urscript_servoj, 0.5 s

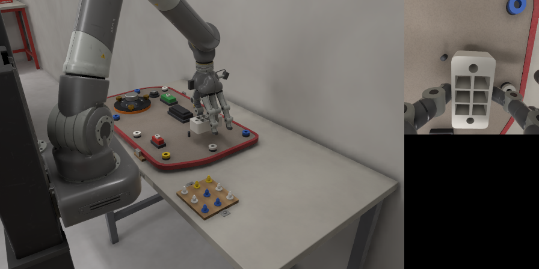R joints -41 24 -19 111 -6 55 89, 511 199 970, 0 -3 -100, 7 -100 3, 47, tips 0 -36 175, 30 95 176, 0 34 178, -30 94 176. Torso joints 762. Base. Camera -52 -757 1516, 43 76 -48, 86 -50 -2
servoj([-0.7104, 0.4110, -0.3334, 1.9411, -0.1096, 0.9638, 1.5467])
rq_move(176)
set_thumb([0.000, -0.036, 0.175])
set_index([0.030, 0.095, 0.176])
set_middle([0.000, 0.034, 0.178])
set_ring([-0.030, 0.094, 0.176])
set_torso([0.762])
set_base([0.000, 0.000, 0.0000])

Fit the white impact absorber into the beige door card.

servoj([-0.7714, 0.4575, -0.3003, 1.9029, -0.1009, 0.9492, 1.6038])
rq_move(201)
set_thumb([0.000, -0.007, 0.166])
set_index([0.030, 0.094, 0.176])
set_middle([0.000, -0.010, 0.160])
